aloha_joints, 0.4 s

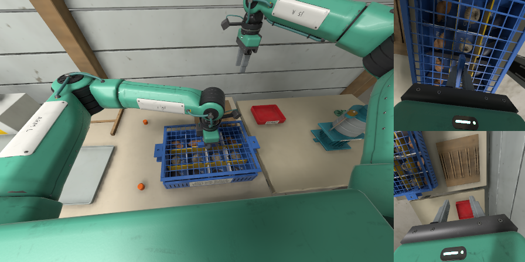R joints 111 37 -100 78 -75 95 -49, 677 -247 302, 1 0 -100, 100 1 1, 50. L joints 89 9 -92 112 -92 89 14, 408 -76 127, 1 0 -100, -100 -1 -1, 14. Torso joints 592. Base. Camera 128 -8 577, 61 -6 -79, -9 -100 0
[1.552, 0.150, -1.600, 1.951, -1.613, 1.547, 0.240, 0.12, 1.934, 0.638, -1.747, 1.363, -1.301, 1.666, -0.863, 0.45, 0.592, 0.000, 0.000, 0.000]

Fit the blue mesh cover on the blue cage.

[1.541, 0.150, -1.612, 1.950, -1.628, 1.539, 0.240, 0.06, 1.935, 0.638, -1.747, 1.364, -1.301, 1.666, -0.863, 0.45, 0.592, 0.000, 0.000, 0.000]
